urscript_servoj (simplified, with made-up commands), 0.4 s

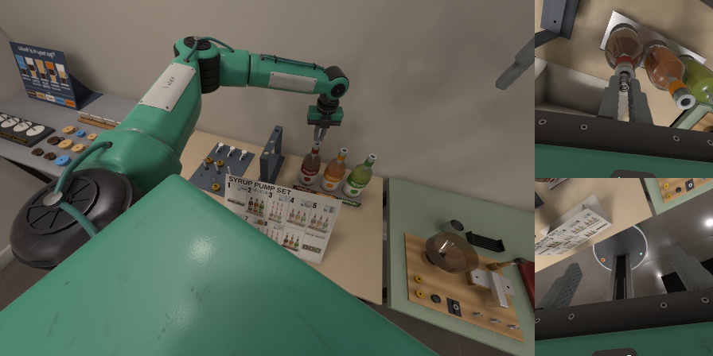R joints 137 33 -103 100 -50 97 -115, 485 -126 710, 0 0 -100, 0 -100 0, 110. L joints 91 34 -103 82 93 -77 78, 677 199 327, 0 -1 -100, 51 -86 1, 12. Torso joints 771. Base. Head 35 54. Camera 116 42 831, 47 33 -82, 57 -82 0
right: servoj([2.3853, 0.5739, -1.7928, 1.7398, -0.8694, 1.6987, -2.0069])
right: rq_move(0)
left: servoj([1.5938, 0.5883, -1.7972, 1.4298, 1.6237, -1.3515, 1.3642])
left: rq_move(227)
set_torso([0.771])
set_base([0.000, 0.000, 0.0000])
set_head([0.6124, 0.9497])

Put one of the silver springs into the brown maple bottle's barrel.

left: servoj([1.5718, 0.5837, -1.8044, 1.4205, 1.6094, -1.3275, 1.3626])
left: rq_move(254)
set_base([0.000, 0.000, 0.0002])
